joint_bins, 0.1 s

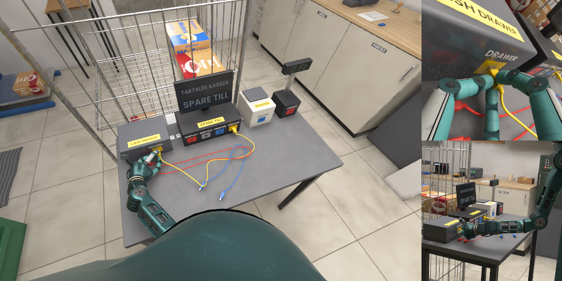R joints -60 9 78 126 29 -26, 477 341 47, 94 -12 -31, -7 -98 16, 10, tips 0 -6 149, 13 8 152, -16 9 154. Torso joints 680. Base. Head 11 54. Camera 102 15 765, 57 11 -81, 19 -98 0

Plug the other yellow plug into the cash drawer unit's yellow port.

132 122 134 149 119 102 33 128 126 129 128 128 128 128 128 128 128 128 128 128 128 128
